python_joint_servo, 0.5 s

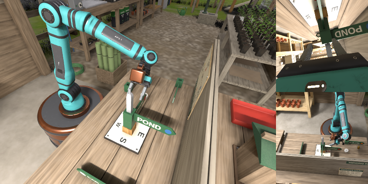R joints -28 5 108 -53 84 116, 666 123 195, 24 -77 -60, 96 29 1, 65. Camera 1012 -281 712, -46 57 -68, 75 66 5
arm.servo_j([-0.490, 0.092, 1.888, -0.918, 1.465, 2.024])
arm.gripper.move(0.065)

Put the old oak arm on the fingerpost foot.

arm.servo_j([-0.696, 0.056, 1.922, -0.731, 1.558, 2.150])
arm.gripper.move(0.050)
